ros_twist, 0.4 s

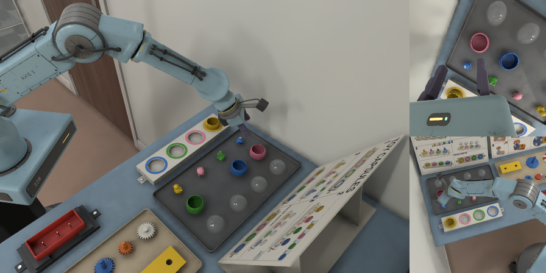R 776 155 104, 53 4 -85, 7 -100 0, 60. Base. Camera 755 -503 742, -11 69 -71, 99 15 -1

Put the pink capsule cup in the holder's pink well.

twist: {linear: {x: 0.079, y: -0.051, z: -0.092}, angular: {x: -0.01, y: -0.02, z: -0.10}}
gripper: {position: 0.060}
cmd_vel: {linear: {x: 0.000, y: 0.000}, angular: {z: 0.000}}
